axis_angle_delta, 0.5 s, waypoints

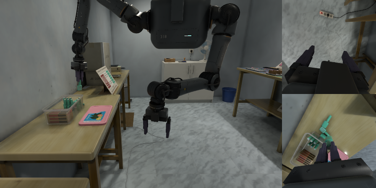R 139 -648 185, 5 -8 -100, -93 37 -7, 14. L 390 -38 14, 0 0 -100, 0 -100 0, 94. Base. Camera 1043 107 408, -91 -30 -29, -31 95 -1

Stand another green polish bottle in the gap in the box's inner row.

right position: 2.3 0.5 0.2; rotation: 0.08 0.10 0.99 40.6; gripper: 1.3
left position: 0.0 0.0 0.0
base: 0.0 0.0 0.0
